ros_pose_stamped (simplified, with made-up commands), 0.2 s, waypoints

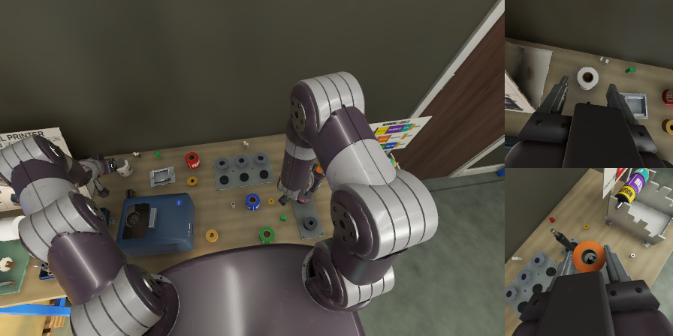R 388 -272 218, 50 -52 -70, -71 -70 1, 54. L 603 438 121, 66 0 -75, 0 -100 0, 71. Base. Camera 11 -10 902, 53 -9 -85, -16 -99 0
right_pose: {position: {x: 0.3879, y: -0.2717, z: 0.2179}, orientation: {x: 0.850, y: -0.354, z: 0.357, w: 0.156}}
right_gripper: {position: 0.0541}
left_pose: {position: {x: 0.6031, y: 0.4383, z: 0.1215}, orientation: {x: -0.935, y: 0.002, z: -0.354, w: 0.001}}
left_gripper: {position: 0.0708}
base: {forward: 0.0000, left: 0.0000, turn_left: 0.000}

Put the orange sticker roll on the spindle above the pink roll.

right_pose: {position: {x: 0.3862, y: -0.2690, z: 0.2019}, orientation: {x: 0.846, y: -0.347, z: 0.371, w: 0.161}}
right_gripper: {position: 0.0493}
left_pose: {position: {x: 0.6033, y: 0.4384, z: 0.1213}, orientation: {x: -0.935, y: 0.002, z: -0.354, w: 0.001}}
base: {forward: 0.0001, left: 0.0000, turn_left: 0.000}
